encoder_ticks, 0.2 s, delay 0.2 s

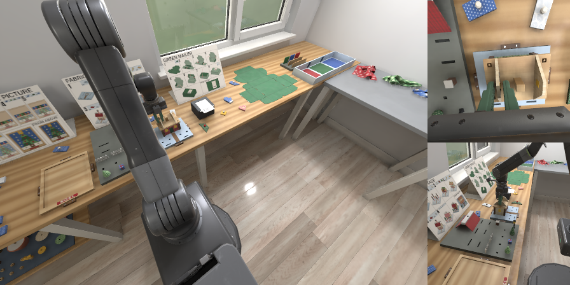R joints 6 44 84 0 52 -7, 565 -122 113, 0 0 -100, 0 -100 0, 15. Torso joints 433. Base. Camera -106 -41 706, 51 -33 -80, -54 -84 0
2120,2546,3006,2048,2641,1974,15,433,0,0,2048

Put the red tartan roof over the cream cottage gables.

2102,2523,2969,2048,2703,1904,15,433,0,0,2048
